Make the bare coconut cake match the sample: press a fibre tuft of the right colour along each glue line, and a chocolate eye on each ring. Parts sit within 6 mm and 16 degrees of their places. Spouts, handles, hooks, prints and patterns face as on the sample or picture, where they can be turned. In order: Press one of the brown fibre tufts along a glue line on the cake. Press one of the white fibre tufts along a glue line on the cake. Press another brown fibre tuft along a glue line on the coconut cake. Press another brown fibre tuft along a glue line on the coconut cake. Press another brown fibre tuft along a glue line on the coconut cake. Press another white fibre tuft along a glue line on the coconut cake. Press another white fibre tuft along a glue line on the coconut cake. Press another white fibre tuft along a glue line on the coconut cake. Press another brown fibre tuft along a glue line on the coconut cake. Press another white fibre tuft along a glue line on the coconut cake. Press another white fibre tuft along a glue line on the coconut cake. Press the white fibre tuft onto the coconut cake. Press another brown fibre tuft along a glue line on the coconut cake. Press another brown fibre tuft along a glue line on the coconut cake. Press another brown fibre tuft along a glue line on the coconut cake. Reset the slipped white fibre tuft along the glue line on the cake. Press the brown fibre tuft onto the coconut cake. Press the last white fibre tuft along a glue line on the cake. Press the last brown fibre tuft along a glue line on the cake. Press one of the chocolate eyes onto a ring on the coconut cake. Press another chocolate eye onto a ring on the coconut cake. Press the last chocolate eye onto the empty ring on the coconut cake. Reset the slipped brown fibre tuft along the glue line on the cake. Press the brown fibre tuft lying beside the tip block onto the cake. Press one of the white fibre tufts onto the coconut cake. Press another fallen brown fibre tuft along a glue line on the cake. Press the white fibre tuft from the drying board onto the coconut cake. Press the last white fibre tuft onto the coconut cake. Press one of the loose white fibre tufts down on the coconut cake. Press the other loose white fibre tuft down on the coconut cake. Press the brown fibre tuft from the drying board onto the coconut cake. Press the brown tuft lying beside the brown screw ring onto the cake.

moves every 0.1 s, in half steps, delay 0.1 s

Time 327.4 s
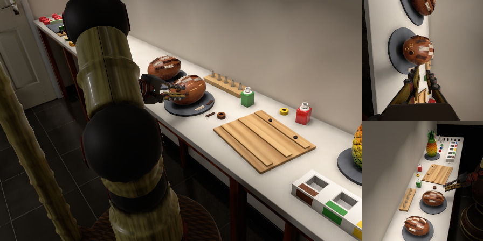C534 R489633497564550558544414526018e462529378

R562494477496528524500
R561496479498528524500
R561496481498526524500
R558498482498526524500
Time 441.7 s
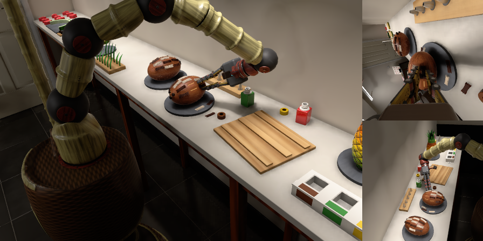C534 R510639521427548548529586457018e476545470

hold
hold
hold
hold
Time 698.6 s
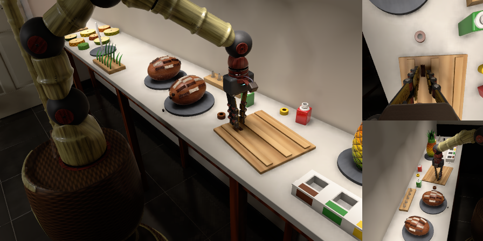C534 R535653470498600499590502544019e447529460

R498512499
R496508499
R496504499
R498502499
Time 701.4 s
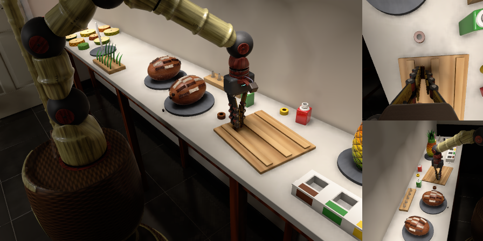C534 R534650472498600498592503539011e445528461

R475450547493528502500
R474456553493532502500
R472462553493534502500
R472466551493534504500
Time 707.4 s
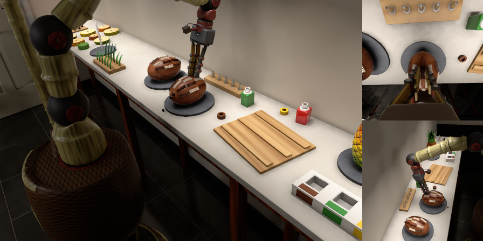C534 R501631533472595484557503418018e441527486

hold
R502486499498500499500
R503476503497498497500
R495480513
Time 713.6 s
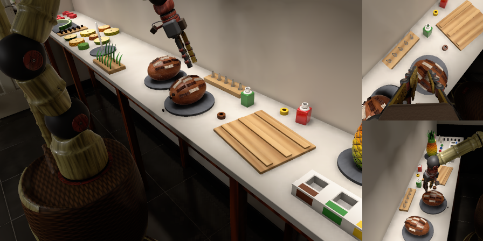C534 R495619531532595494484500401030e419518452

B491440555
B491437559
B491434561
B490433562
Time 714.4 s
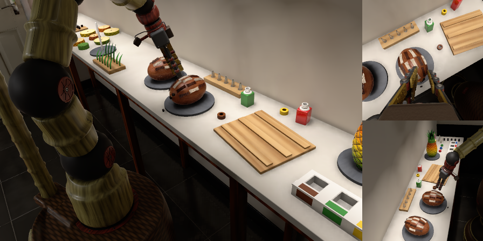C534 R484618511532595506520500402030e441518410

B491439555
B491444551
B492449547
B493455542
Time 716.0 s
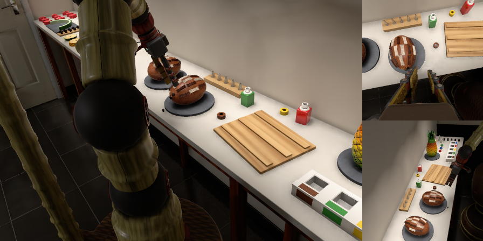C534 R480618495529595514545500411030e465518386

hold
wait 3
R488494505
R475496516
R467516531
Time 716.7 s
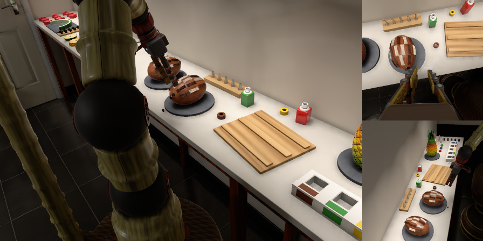C534 R478618496529595514545500411030e465518388

R464540542
R465560549
R466566549
R469570548
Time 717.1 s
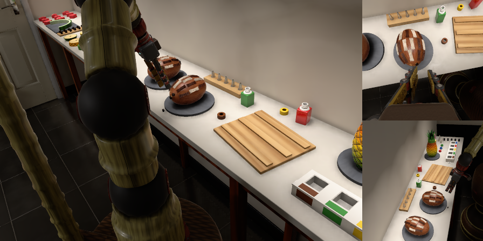C534 R471626505529595514545499411030e462522398

R471570546
R477568541
R485564535
R494550523
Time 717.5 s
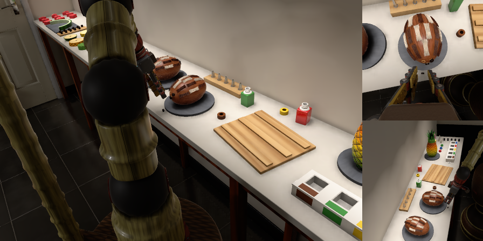C534 R465644516529595513545499411030e458532415

R501532513
R503514503
R504504499
R502500499502500501500
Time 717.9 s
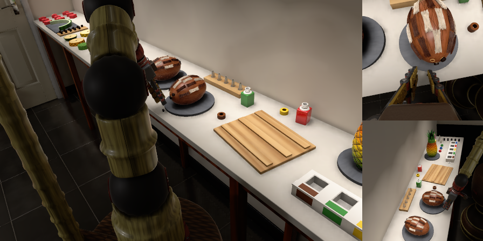C534 R464651519529595514545499411030e458535418

hold
hold
hold
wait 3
R502502499
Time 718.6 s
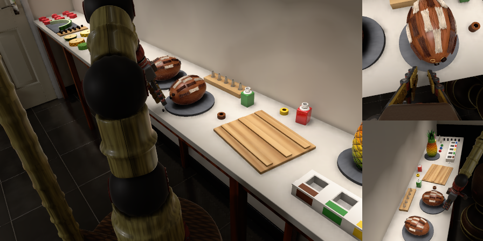C534 R464652519529595515545500411030e458535418

R502508499
R502510499
R502506499
hold
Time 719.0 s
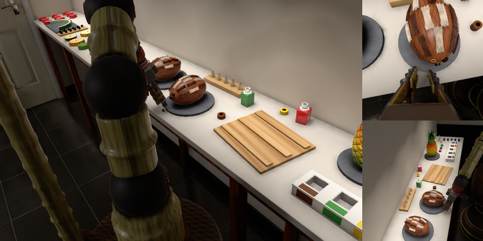C534 R465654520529595515545500411030e458536419

R501498496
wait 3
R501498498
hold
R501498498
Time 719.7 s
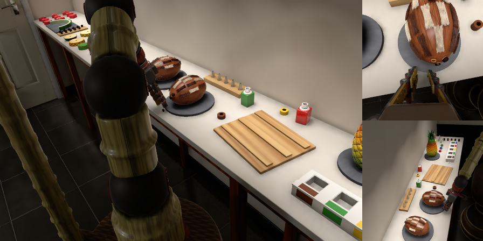C534 R465654520529595515545500411030e458536419

R502500499
hold
R501498496
R501498496
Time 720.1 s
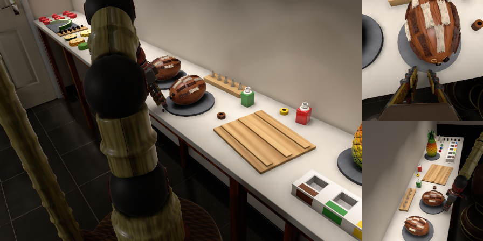C534 R465655520529595515545500411030e458536419

hold
R501500498
hold
hold
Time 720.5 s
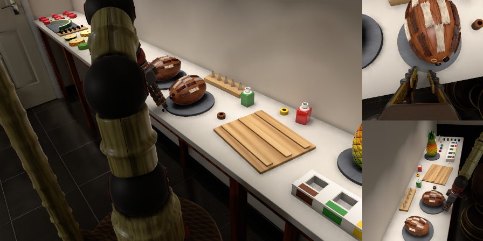C534 R465655520529595515545500411030e458536420

R501498496
hold
R502500499
hold
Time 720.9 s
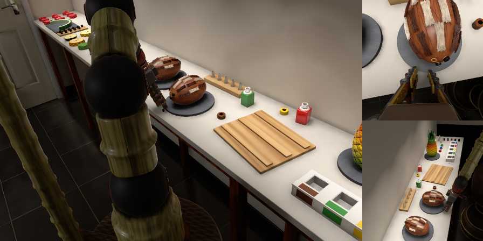C534 R465656520529595515545500411030e458537420

hold
R501500496
hold
R501496498
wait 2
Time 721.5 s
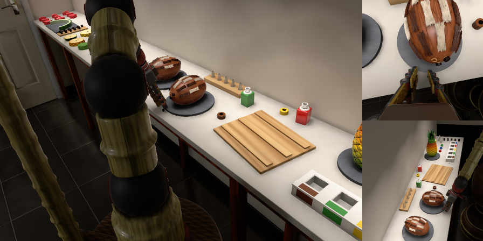C534 R465656520529595515545500411030e458537420

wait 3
R501496496
hold
R501494496
R499494496
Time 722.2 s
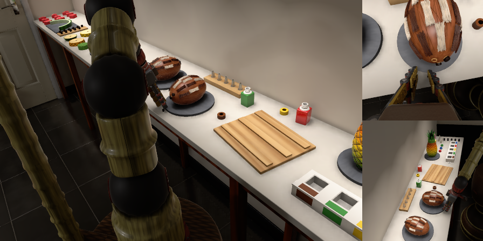C534 R465656520529595515545500411030e458537420

R497496495
R497498495
R497498495
R497496495
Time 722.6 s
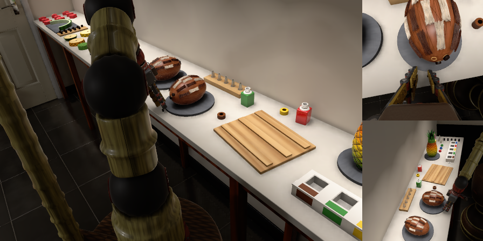C534 R464656519529595515545500411030e457536419

R497496495
R497496495
R497496495
R497496495
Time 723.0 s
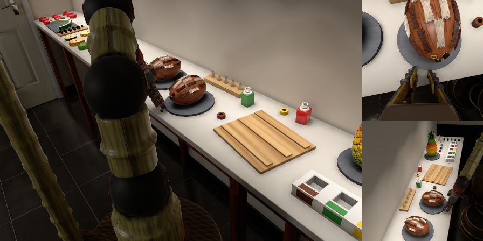C534 R463656519529595515545500411030e457536419

hold
R499496498
R499496498
hold
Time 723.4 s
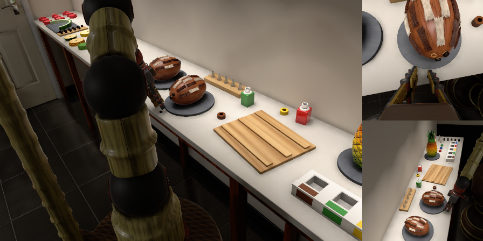C534 R462656519529595515545500411030e457536419

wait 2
R501488496
R501480496499498502489
R502482494497490505500
R503492490491480510500
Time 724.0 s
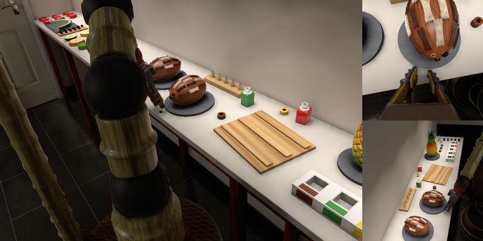C534 R462653518528595515546500411030e458535418

R505498489488476513500
R504498491488474513500
R503498490488474513500
R501498488488474513500
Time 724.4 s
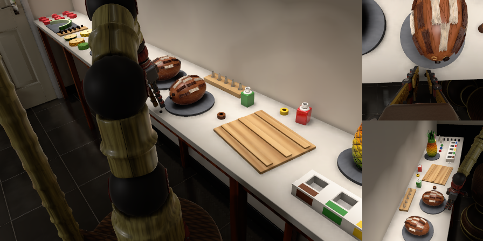C534 R463654517516598511562498422019e461533418

R503498488488476513500
R503498490488476513500
R503500490488474513500
R503500490491476512500
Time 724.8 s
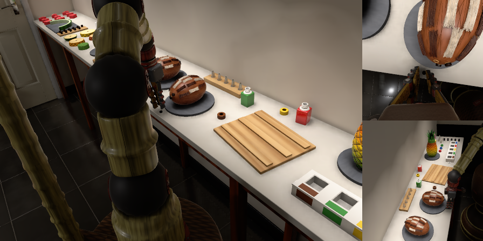C534 R463654515505600503576499435019e464534420

R502496494494486507500
hold
R501496496
hold
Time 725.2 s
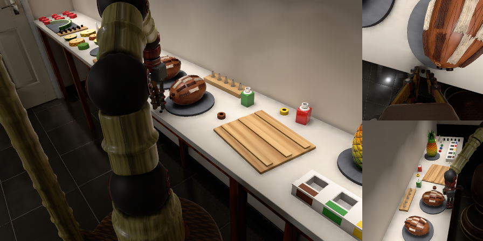C534 R463654514500600500582500442019e465534421

hold
hold
R501500496
R502502494
hold
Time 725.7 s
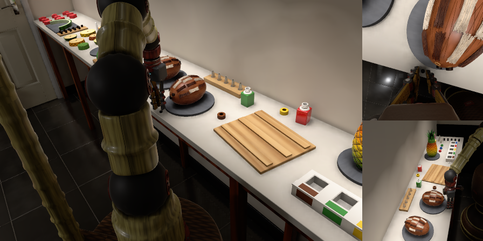C534 R463655514500600500581500442019e465534421

hold
hold
R501498498
R501500498
R501502498
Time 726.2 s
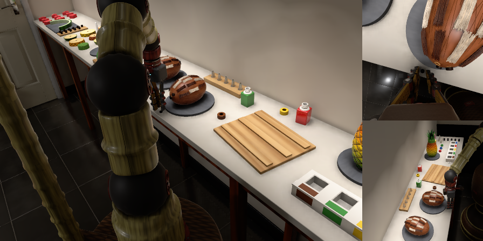C534 R463655513500600500581500442019e465534421

R501504498
R501504498
R502502499
R503502497
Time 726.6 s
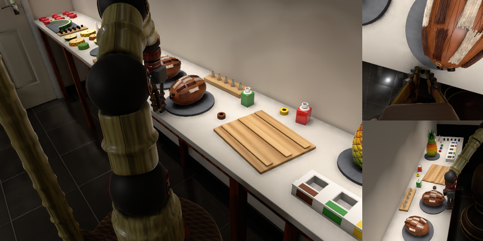C534 R463657513500600500581500442019e465535422

R501500496
hold
hold
hold
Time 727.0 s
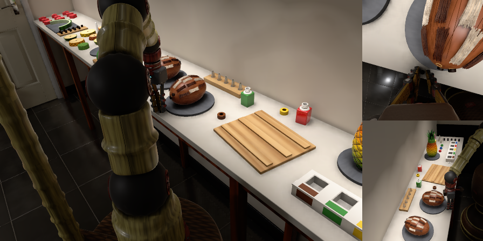C534 R463657513500600500581500442019e465535422

R502498499
R502500499
R501506498
R501510496
R501506496
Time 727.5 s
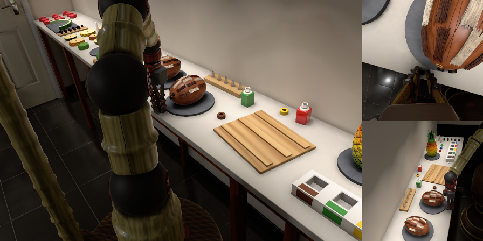C534 R463659513500600500581500442019e465536423

hold
hold
R501496498499500502497
R501494498
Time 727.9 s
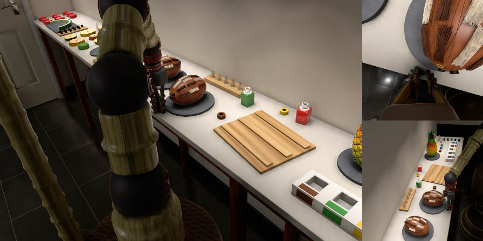C534 R463659513500600500581500442019e465536423

hold
hold
hold
hold
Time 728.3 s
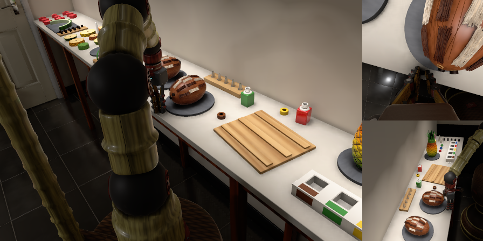C534 R463659513500600500581500442016e465536423

hold
R503496497500498500493
hold
hold
hold
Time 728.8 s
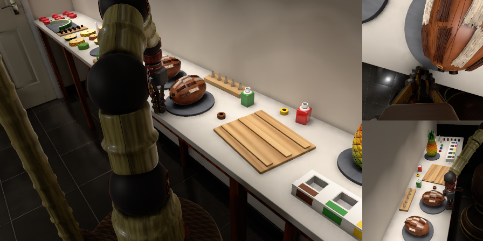C534 R463659513500600500582500443011e465536423

R501492498
R501482498502500501497
R501474498503500495500
R501474498504500486500
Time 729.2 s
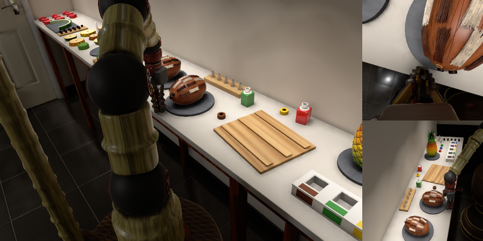C534 R463657513500600500582500443010e465534421

R499478498505498481500
R499478498507496475500
R501476496508496471500
R502476499508496469500
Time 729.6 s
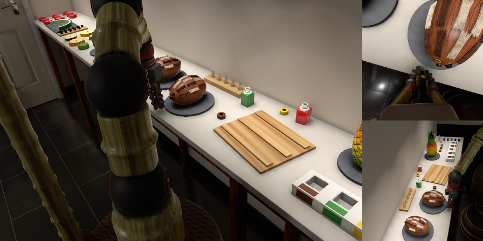C534 R463652514516599505582489444010e460532418

R502478499507496467500
R502480499507496467500
R502482499509496467500
R502482499509496467500
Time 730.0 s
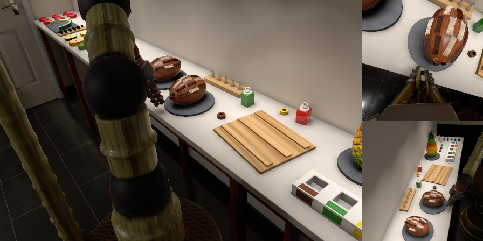C534 R463648514539591511579472445010e454533416

R502480499509496467500
R502482499509496467500
R505484497509496467500
R506484500509496467500
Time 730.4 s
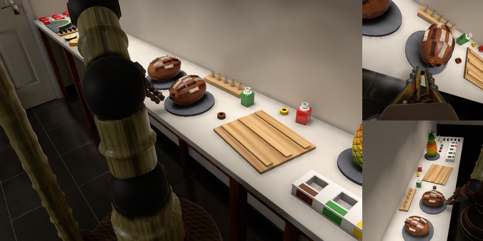C534 R464645514560578518572457446010e448535416

R506484500509496467500
R508484500509496467500
R510484501509496467500
R512486501508496471500
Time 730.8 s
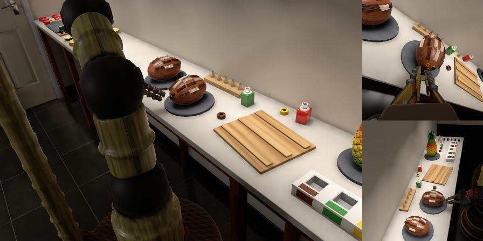C534 R465642515576560524561444445010e443540418

R515492500506496477500
R514494502505496483500
R510496501503498488500
R507498498502500494500
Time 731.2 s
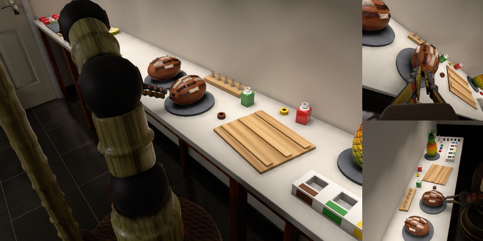C534 R467641516584546529554437444010e441543420

hold
R503498497
hold
hold
hold
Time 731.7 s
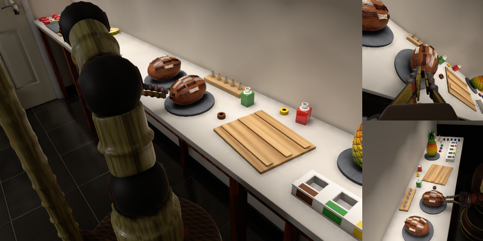C534 R468641516585544529553436444010e441543420

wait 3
R504496501508506500500
R508498502516510502500
R510500503
R510498501504502501500
